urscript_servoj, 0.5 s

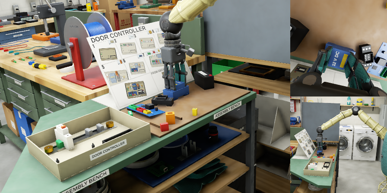R joints 132 20 15 80 -29 -57 13, 875 -319 64, 0 0 -100, 1 100 0, 46. Torso joints 542. Camera -14 570 487, 72 -59 -35, -66 -75 -10
servoj([2.2996, 0.3447, 0.2560, 1.3972, -0.5108, -0.9921, 0.2207])
rq_move(151)
set_torso([0.542])

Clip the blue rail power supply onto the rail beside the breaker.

servoj([2.3784, 0.3497, 0.2798, 1.4022, -0.5166, -1.0414, 0.2069])
rq_move(174)
